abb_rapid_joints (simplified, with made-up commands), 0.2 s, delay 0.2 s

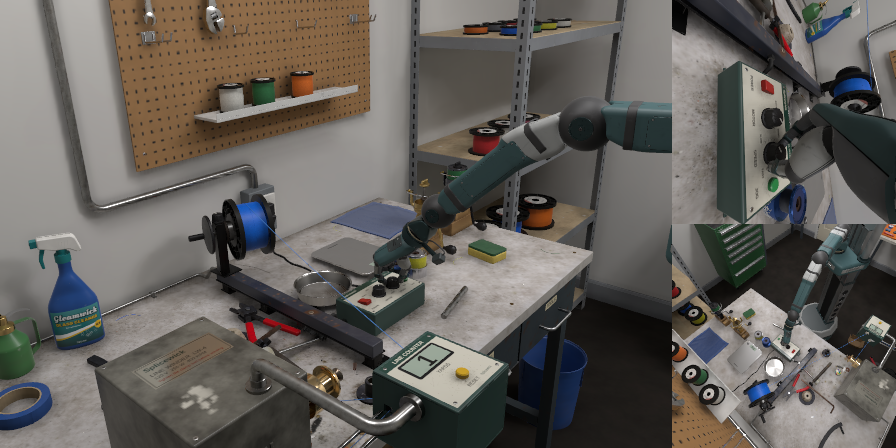R joints -38 82 52 7 -38, 648 455 878, 34 -20 -92, 37 93 -7, 12, tips 14 27 124, 16 64 125, 7 44 68. Torso joints 811. Base. Camera -545 971 1546, 89 -28 -37, -31 -95 -3
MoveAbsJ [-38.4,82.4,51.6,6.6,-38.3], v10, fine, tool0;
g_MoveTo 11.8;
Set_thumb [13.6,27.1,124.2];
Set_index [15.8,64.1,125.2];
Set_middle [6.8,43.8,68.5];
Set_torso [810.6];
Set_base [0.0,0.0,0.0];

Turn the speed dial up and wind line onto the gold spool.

MoveAbsJ [-37.1,85.7,42.1,18.3,-15.0], v300, fine, tool0;
g_MoveTo 0.2;
Set_thumb [19.7,58.8,112.2];
Set_index [20.2,35.9,113.0];
Set_middle [6.9,43.8,63.6];
